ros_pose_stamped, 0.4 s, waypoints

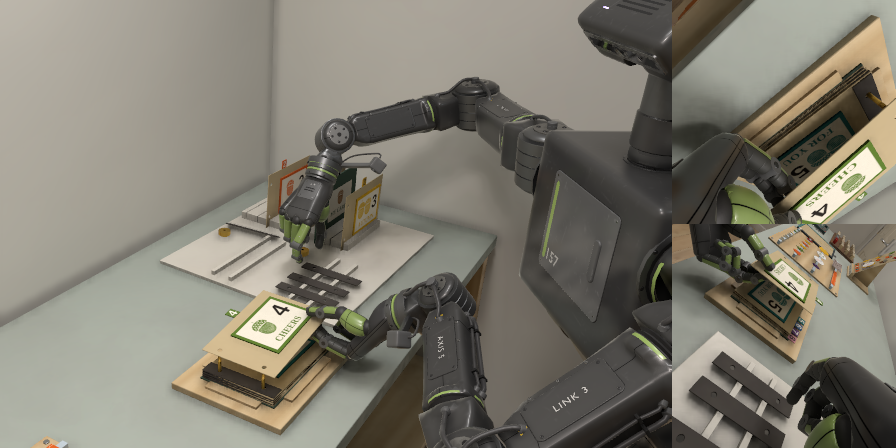R 380 -411 918, 0 1 -100, 61 79 0, 39, tips 15 10 116, 15 83 116, 6 44 74, -10 41 66, -21 39 60. L 407 -172 931, 79 -61 7, -6 3 100, 0, tips 14 -38 124, 24 -54 125, 6 -52 126, -10 -42 57, -21 -41 52. Base. Camera 567 738 1528, -18 -89 -42, -98 17 7
right_pose: {position: {x: 0.3801, y: -0.4107, z: 0.9183}, orientation: {x: -0.323, y: -0.946, z: -0.003, w: 0.002}}
right_gripper: {position: 0.0388}
right_thumb: {thumb_x: 0.0149, thumb_y: 0.0096, thumb_z: 0.1163}
right_index: {index_x: 0.0152, index_y: 0.0831, index_z: 0.1161}
right_middle: {middle_x: 0.0062, middle_y: 0.0437, middle_z: 0.0740}
right_ring: {ring_x: -0.0096, ring_y: 0.0406, ring_z: 0.0656}
right_little: {little_x: -0.0212, little_y: 0.0390, little_z: 0.0596}
left_pose: {position: {x: 0.4069, y: -0.1725, z: 0.9305}, orientation: {x: 0.616, y: 0.297, z: 0.323, w: 0.654}}
left_gripper: {position: 0.0005}
left_thumb: {thumb_x: 0.0144, thumb_y: -0.0376, thumb_z: 0.1243}
left_index: {index_x: 0.0238, index_y: -0.0541, index_z: 0.1254}
left_middle: {middle_x: 0.0063, middle_y: -0.0522, middle_z: 0.1258}
left_ring: {ring_x: -0.0097, ring_y: -0.0423, ring_z: 0.0570}
left_little: {little_x: -0.0212, little_y: -0.0412, little_z: 0.0520}
base: {forward: 0.0000, left: 0.0000, turn_left: 0.000}

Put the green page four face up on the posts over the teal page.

right_pose: {position: {x: 0.3802, y: -0.4106, z: 0.9183}, orientation: {x: -0.323, y: -0.946, z: -0.003, w: 0.002}}
right_gripper: {position: 0.0296}
right_thumb: {thumb_x: 0.0156, thumb_y: 0.0170, thumb_z: 0.1063}
right_index: {index_x: 0.0157, index_y: 0.0764, index_z: 0.1074}
right_middle: {middle_x: 0.0062, middle_y: 0.0437, middle_z: 0.0750}
right_ring: {ring_x: -0.0096, ring_y: 0.0406, ring_z: 0.0666}
right_little: {little_x: -0.0212, little_y: 0.0390, little_z: 0.0604}
left_pose: {position: {x: 0.4061, y: -0.1727, z: 0.9270}, orientation: {x: 0.616, y: 0.304, z: 0.312, w: 0.656}}
left_gripper: {position: 0.0000}
left_thumb: {thumb_x: 0.0130, thumb_y: -0.0444, thumb_z: 0.1223}
left_index: {index_x: 0.0230, index_y: -0.0508, index_z: 0.1243}
left_middle: {middle_x: 0.0061, middle_y: -0.0496, middle_z: 0.1246}
left_ring: {ring_x: -0.0098, ring_y: -0.0415, ring_z: 0.0569}
left_little: {little_x: -0.0209, little_y: -0.0411, little_z: 0.0523}
